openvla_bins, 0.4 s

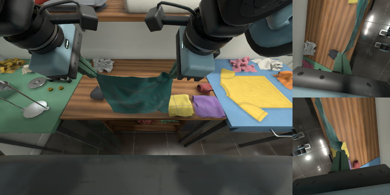R 82 -71 286, -9 24 97, 4 -97 24, 2. L -160 -72 285, 10 23 97, 4 97 -24, 1. Base. Head 0 54. Camera 1269, 0 -58 -81

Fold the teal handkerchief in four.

128 133 125 124 128 128 11 128 133 126 123 129 127 0 128 128 128 128 128
